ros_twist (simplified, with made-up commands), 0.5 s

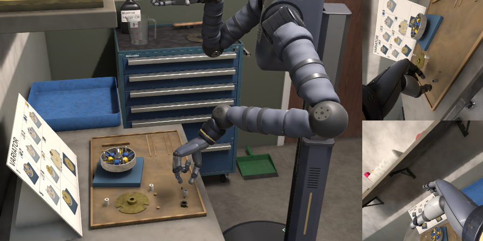R 425 53 1419, 21 97 -11, 96 -19 19, 96, tips 15 -12 123, 21 106 124, 4 106 125, -13 107 122, -28 104 102. L 335 430 968, 0 44 -90, -100 0 0, 7, tips 15 -31 124, 16 -62 125, 6 -43 74, -10 -40 66, -21 -39 60. Camera 218 1548 1769, 10 -88 -47, -99 -11 0

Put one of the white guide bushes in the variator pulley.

right_twist: {linear: {x: 0.000, y: 0.000, z: 0.000}, angular: {x: 0.00, y: 0.00, z: 0.00}}
right_gripper: {position: 0.096}
right_thumb: {thumb_x: 0.000, thumb_y: 0.000, thumb_z: 0.000}
right_index: {index_x: 0.000, index_y: 0.000, index_z: 0.000}
right_middle: {middle_x: 0.000, middle_y: 0.000, middle_z: 0.000}
right_ring: {ring_x: 0.000, ring_y: 0.000, ring_z: 0.000}
right_little: {little_x: 0.000, little_y: 0.000, little_z: 0.000}
left_twist: {linear: {x: -0.003, y: 0.001, z: -0.027}, angular: {x: 0.00, y: 0.00, z: -0.01}}
left_gripper: {position: 0.007}
left_thumb: {thumb_x: 0.000, thumb_y: 0.000, thumb_z: 0.000}
left_index: {index_x: 0.000, index_y: 0.000, index_z: 0.000}
left_middle: {middle_x: 0.000, middle_y: 0.000, middle_z: 0.000}
left_ring: {ring_x: 0.000, ring_y: 0.000, ring_z: 0.000}
left_little: {little_x: 0.000, little_y: 0.000, little_z: 0.000}
